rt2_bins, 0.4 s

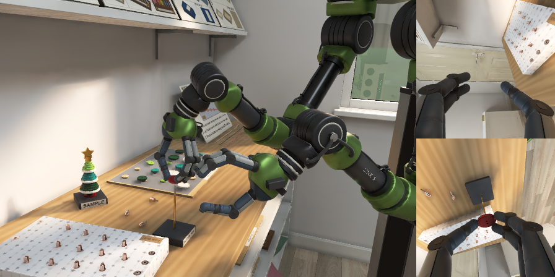R 581 135 961, 6 31 -95, -86 50 11, 23, tips 0 -21 145, 12 22 147, -12 17 146. L 507 338 1017, 96 26 -13, -13 -3 -99, 53, tips 0 35 145, 12 -35 146, -12 -35 146. Base. Camera 512 907 1265, -1 -96 -26, -100 0 4

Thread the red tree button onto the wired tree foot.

0 128 128 120 128 128 128 238 128 128 128 128 128 128 128 128 128 128 128 128 128 128 128 147 128 128 128 128 128 128 128 128 128 128 128 128
